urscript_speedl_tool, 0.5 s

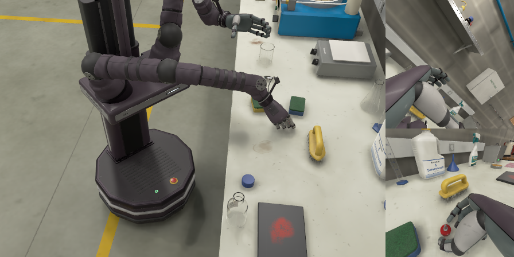R 410 1194 1219, 53 82 23, 40 0 -92, 21, tips 15 15 140, 15 68 141, 7 35 80, -9 32 70, -22 32 63. L 208 783 1277, 20 -3 -98, -98 9 -20, 114, tips 15 24 137, 21 -109 141, 4 -109 141, -13 -110 136, -28 -111 118. Camera 1209, -1 71 70, 100 1 0

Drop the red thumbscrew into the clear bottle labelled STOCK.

speedl(in_tool([-0.003, 0.001, 0.004, -0.01, 0.00, 0.01]), a=5) # right
rq_move(234) # right
set_thumb([0.000, 0.016, -0.001]) # right
set_index([-0.001, -0.018, 0.000]) # right
set_middle([0.000, 0.000, 0.000]) # right
set_ring([0.000, 0.000, 0.000]) # right
set_little([0.000, 0.000, 0.000]) # right
speedl(in_tool([0.000, 0.000, 0.000, 0.00, 0.00, 0.00]), a=5) # left
rq_move(0) # left
set_thumb([0.000, 0.000, 0.000]) # left
set_index([0.000, 0.000, 0.000]) # left
set_middle([0.000, 0.000, 0.000]) # left
set_ring([0.000, 0.000, 0.000]) # left
set_little([0.000, 0.000, 0.000]) # left
